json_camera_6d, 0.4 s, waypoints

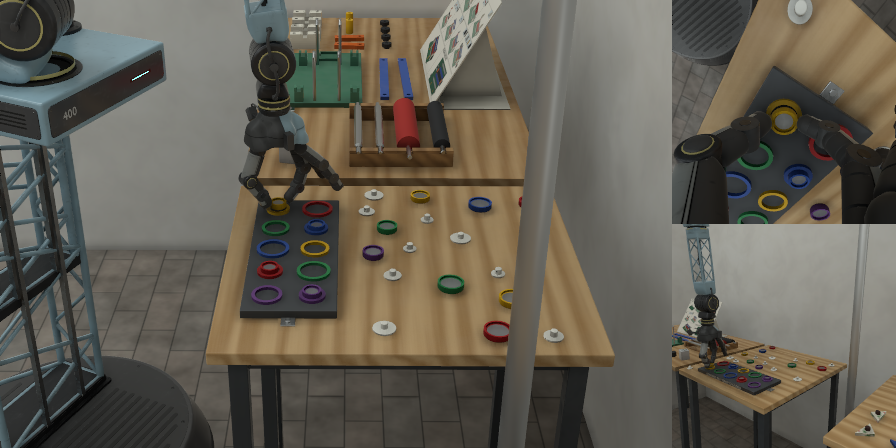R -113 -57 1915, 0 87 49, 87 -25 43, 27, tips 0 -26 176, 30 116 164, 0 25 178, -30 115 164. Camera 934, 0 -87 -49
{"arm": {"position": [-0.113, -0.057, 1.915], "rotation": [-0.491, -0.428, 0.759, 0.871, -0.245, 0.425], "gripper": 0.027, "thumb": [0.000, -0.026, 0.176], "index": [0.030, 0.116, 0.164], "middle": [0.000, 0.025, 0.178], "ring": [-0.030, 0.115, 0.164]}}

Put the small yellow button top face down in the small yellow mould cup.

{"arm": {"position": [-0.113, -0.051, 1.919], "rotation": [-0.491, -0.427, 0.759, 0.871, -0.245, 0.425], "gripper": 0.012, "thumb": [0.000, -0.023, 0.175], "index": [0.030, 0.116, 0.164], "middle": [0.000, 0.021, 0.177], "ring": [-0.030, 0.115, 0.164]}}
